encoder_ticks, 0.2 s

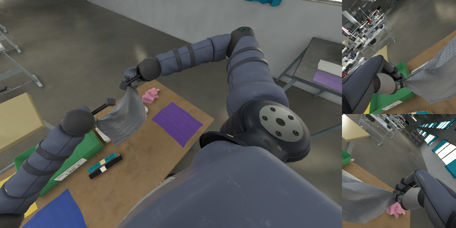R joints 94 56 -102 122 37 -60 77, 559 -176 403, 25 4 -97, 96 14 26, 0, tips 16 45 122, 22 55 126, 5 53 125, -13 48 121, -27 50 110. L joints 53 22 -64 116 13 -104 73, 526 51 352, 17 2 -98, -98 -14 -17, 0, tips 15 -41 125, 23 -51 126, 4 -47 126, -13 -47 122, -27 -49 109. Torso joints 900. Base. Head -40 56. Camera 105 -46 800, 43 -36 -83, -64 -77 0
3123,2680,884,3441,2467,1365,2920,0,16,45,122,22,55,126,5,53,125,-13,48,121,-27,50,110,2649,2299,1316,3372,2195,866,2879,0,15,-41,125,23,-51,126,4,-47,126,-13,-47,122,-27,-49,109,900,0,0,2048,1595,2684

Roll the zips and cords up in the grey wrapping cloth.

3120,2666,886,3415,2472,1375,2911,0,17,58,116,20,44,122,5,50,123,-13,48,121,-27,50,110,2653,2300,1321,3353,2199,883,2870,1,17,-63,116,20,-38,121,5,-41,122,-13,-48,122,-28,-49,109,900,0,0,2048,1595,2684
